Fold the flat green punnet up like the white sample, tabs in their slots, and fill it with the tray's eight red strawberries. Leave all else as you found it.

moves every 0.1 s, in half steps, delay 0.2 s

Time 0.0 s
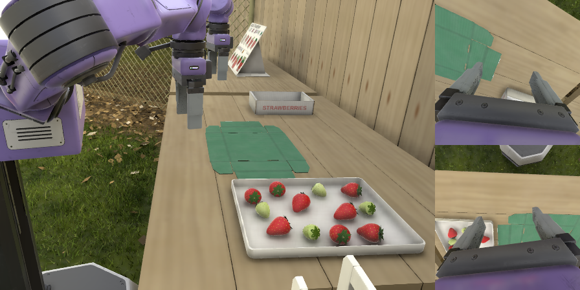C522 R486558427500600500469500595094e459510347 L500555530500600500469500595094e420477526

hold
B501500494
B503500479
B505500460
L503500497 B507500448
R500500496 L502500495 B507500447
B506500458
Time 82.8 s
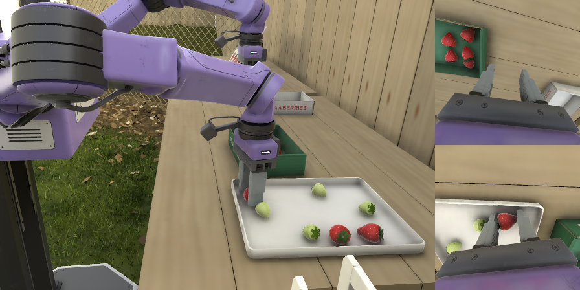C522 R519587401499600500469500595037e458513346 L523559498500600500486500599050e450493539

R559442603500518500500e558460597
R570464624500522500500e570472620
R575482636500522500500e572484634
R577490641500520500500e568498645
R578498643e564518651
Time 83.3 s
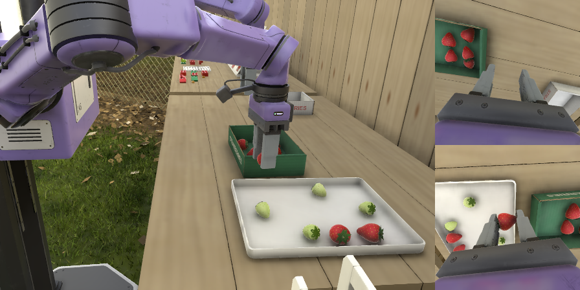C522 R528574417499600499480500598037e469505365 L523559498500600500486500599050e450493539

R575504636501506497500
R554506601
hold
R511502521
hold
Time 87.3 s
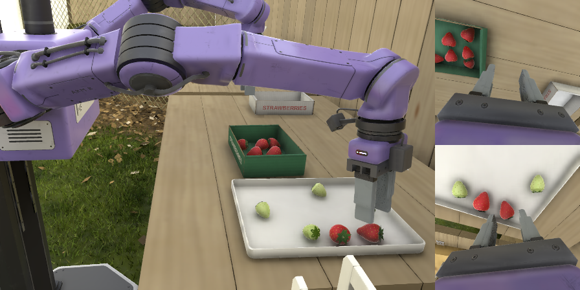C522 R567580373508599490579500562045e478518373 L523559498500600500486500599050e450493539

hold
R500506500492538497500
R500512500486572493500
R501526502486570493500
R501538502491544495497
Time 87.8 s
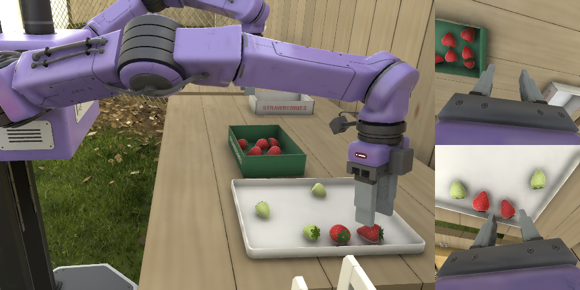C522 R567581372508599485588500548045e479518375 L523559498500600500486500599050e450493539

R500544500497518497496
R499542498
R500528500500500500497
hold
R501504502500500500497
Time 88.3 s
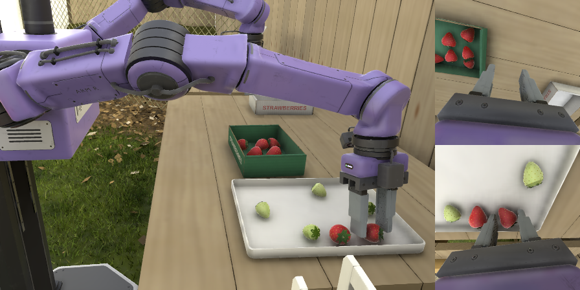C522 R567589372506598480595500530038e480521378 L523559498500600500486500599050e450493539

R500500500500500500500
R500500500500500500497
hold
hold
R500492500 L500500500
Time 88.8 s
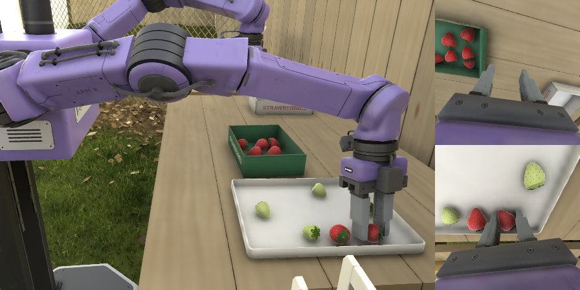C522 R567589372506598480595500530032e481521378 L523559498500600500486500599050e450493539

R498458505500500500497
R493422514500494500496e490464491
R479412542502472504509
R464426574506444508497
R449454604507418512496
R438476626508404514509
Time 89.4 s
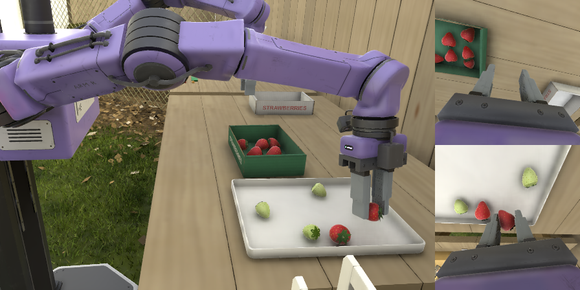C522 R564577378507598482591501542031e478514376 L523559498500600500486500599050e450493539

R432488636509398516497e477468477
R428492642509394516500e487482486
R428494642509394516509e495494493
R426494642509394516500e501496506
R426496644509400516500e508502518
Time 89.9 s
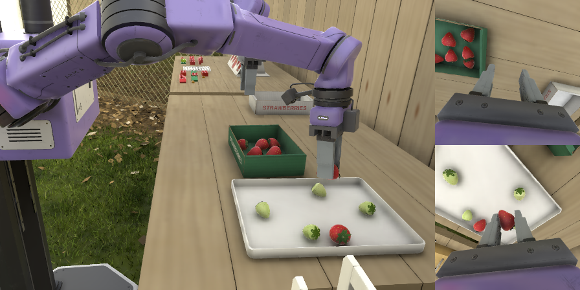C522 R552574404507599492542504591029e473506372 L523559498500600500486500599050e450493539

R425498647509408516500e511502530
R421502653507436510500e513496547
R423506650e511488556
R443504611
R466502562
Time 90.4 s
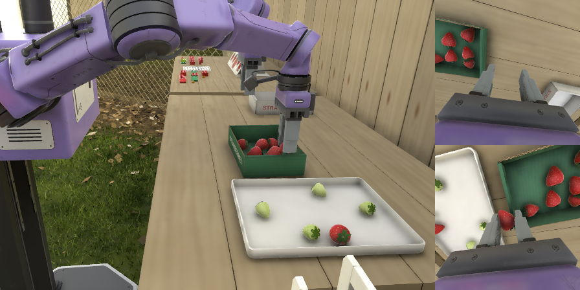C522 R537574434500600499488501599030e475506379 L523559498500600500486500599050e450493539

hold
hold
hold
hold
R501528502501500502500
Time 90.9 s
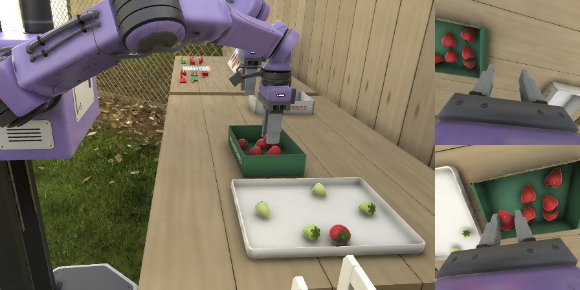C522 R533574442500600500487500599030e475504382 L523559498500600500486500599050e450493539

R503556501
R502576499
R502576499
R500562500e512530497
R500544500e507522497
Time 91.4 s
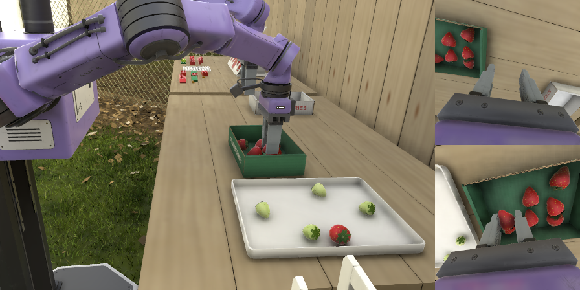C522 R533584442499600500487500599030e477508383 L523559498500600500486500599050e450493539

R500524500
R499512498500500500511
hold
R500504500
hold
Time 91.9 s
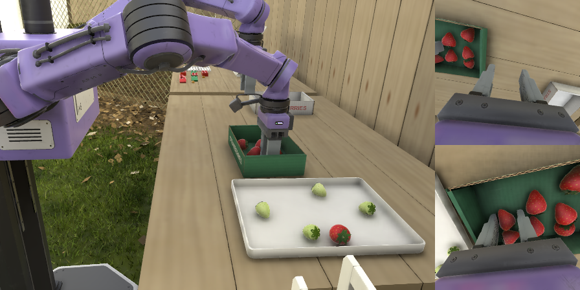C522 R533590442499600500487500599041e479511383 L523559498500600500486500599050e450493539

R500492500
R500448500
R502404490500498500508e483464490
R514398455500486500500e479472466
R527424410500474500500
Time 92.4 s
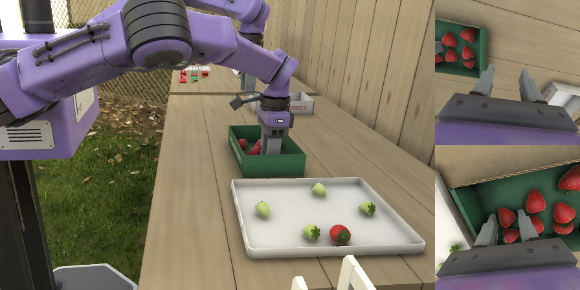C522 R533584442499600500486500599041e477508382 L523559498500600500486500599050e450493539

R537460373500464500500
R544486353500458500500
R546498348500456500500e482532423
R547502345500454500500e486538430
R547504345498456501500e488542440
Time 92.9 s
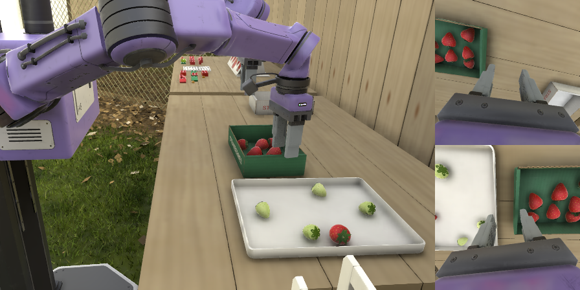C522 R540574419500600501464499593049e473509369 L523559498500600500486500599050e450493539

R546504343498456501500e487538449
R546504343498456501500e490536461
R545506346500456500500e494536470
R540524364499460498500
R533542388499468498500
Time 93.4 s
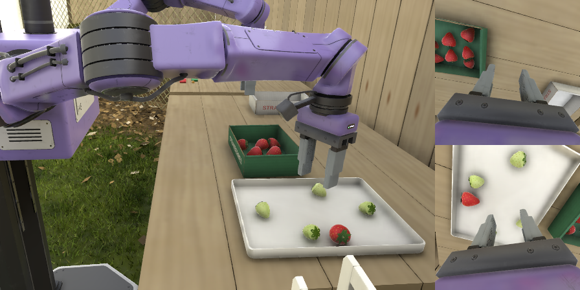C522 R550575387499600501437499578049e471517359 L523559498500600500486500599050e450493539

R522540428497478499500
R512524462
hold
hold
hold
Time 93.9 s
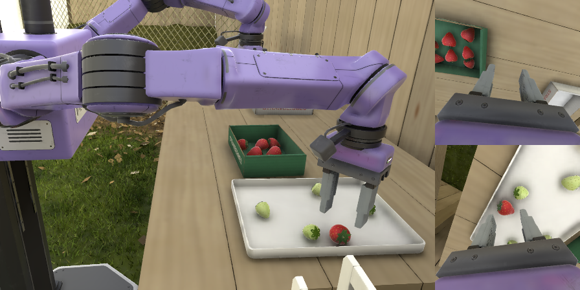C522 R554580372499600500426499567049e471522357 L523559498500600500486500599050e450493539

hold
R496522502
R494540501500502500497
R493554499
R496552500502500499497
R497536499
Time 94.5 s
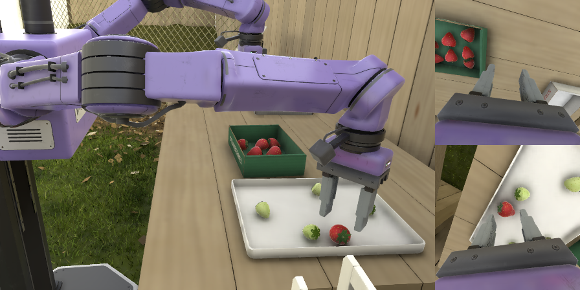C522 R553584372500600500426500567046e471523356 L523559498500600500486500599050e450493539

R498518501500500500497
hold
R500502500500500500497
R500500500
R500500500500500500497
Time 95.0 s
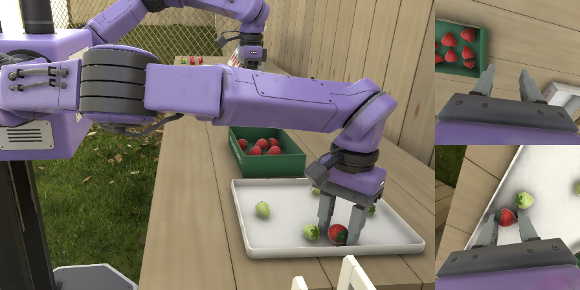C522 R553590372500600500426500567037e471525356 L523559498500600500486500599050e450493539

hold
R500494500
R499464503
R496430510500502500500e490478498
R481416538500514500500
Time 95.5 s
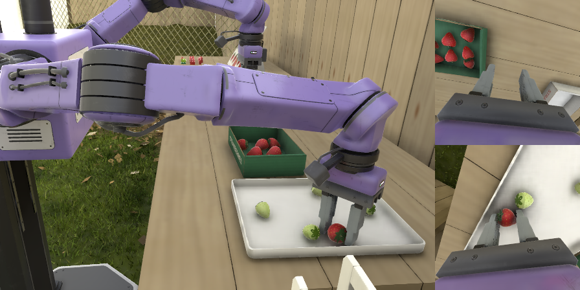C522 R553589372500600500426500567035e471524356 L523559498500600500486500599050e450493539

R466422573500528500500
R451446605500542500500
R442468629500550500500e490458507
R435482638500554500500e493458514
R433490644500556500500e499460524
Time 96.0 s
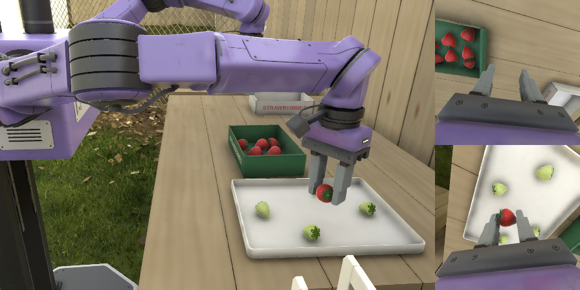C522 R547575387500600500440500580035e469516356 L523559498500600500486500599050e450493539

R431492644500556500500e504458535
R432492646503554501500e509456546
R432494646503550501500e511456556
R432496646503542501500e512458564
R432502646501528502500e515464572
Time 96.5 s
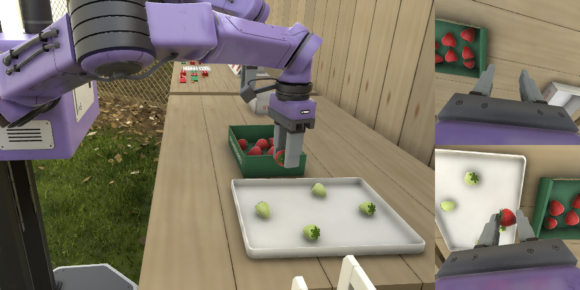C522 R534573416501600500474500597035e469507363 L523559498500600500486500599050e450493539

R435504638e516472574
R453506600
R472504557
hold
R498500505502500499500
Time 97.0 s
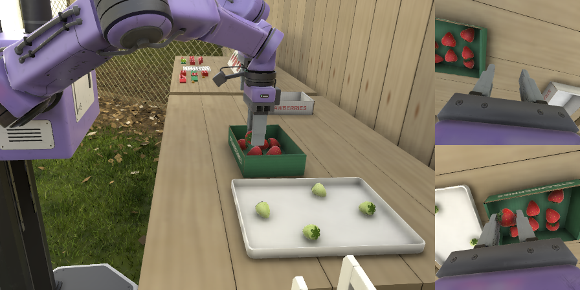C522 R523574440500600499487501599035e472502375 L523559499500600500486500599050e450493539

R500500500
hold
hold
R502528499
R504558498
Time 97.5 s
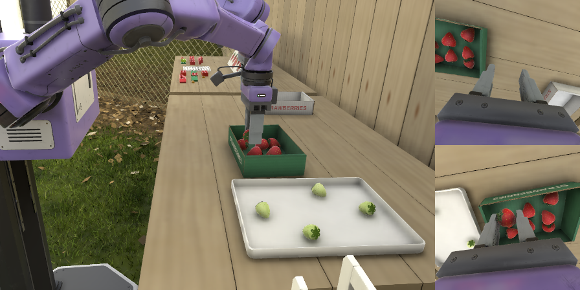C522 R522574441500600500487500599035e472502375 L523559498500600500486500599050e450493539

R502578499e518532501
R502578499e518534501
R500562500e515530500
R499544498
R497524499
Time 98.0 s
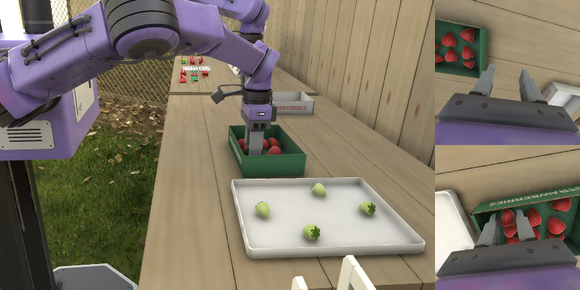C522 R523587441500600500487500599035e475507376 L523559498500600500486500599050e450493539

R500514500500500500511
hold
R500494500
R500458500
R499418498500500500514
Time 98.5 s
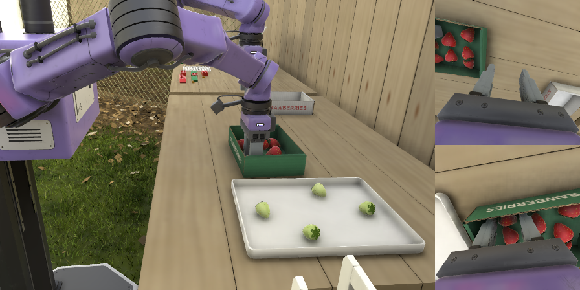C522 R523590440500600500487500599046e476509376 L523559498500600500486500599050e450493539

R505390487e475460487
R512382471e472462479
R522388449e470470469
R532394432e471476469
R535400420e473482468
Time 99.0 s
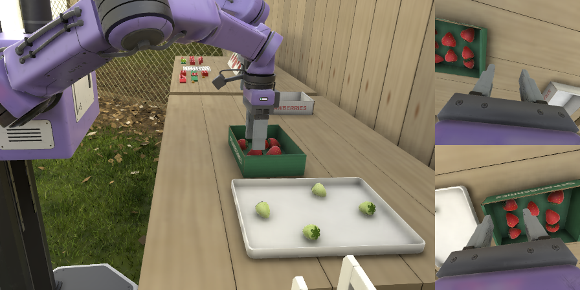C522 R524571437500600500487500599060e471502373 L523559498500600500486500599050e450493539

R534408421
R525434442
hold
hold
hold
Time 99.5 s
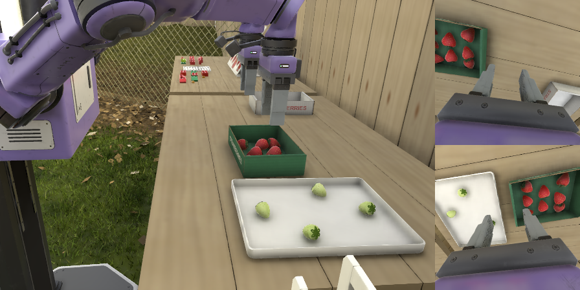C522 R530554423500600501487499599060e467499368 L523559498500600500486500599050e450493539

hold
hold
hold
hold
hold
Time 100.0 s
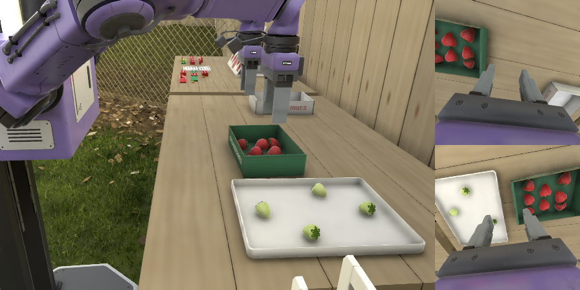C522 R530554423500600500487500599060e467498368 L523559498500600500486500599050e450493539

hold
hold
hold
hold
hold
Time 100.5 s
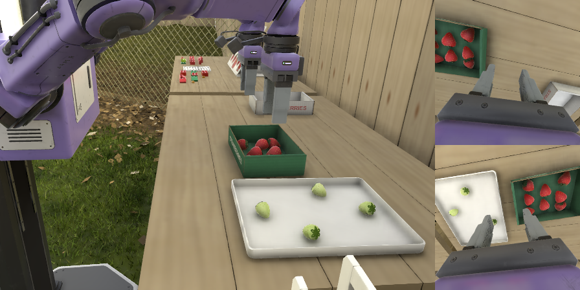C522 R530554423500600500487500599060e467498368 L523559498500600500486500599050e450493539

done
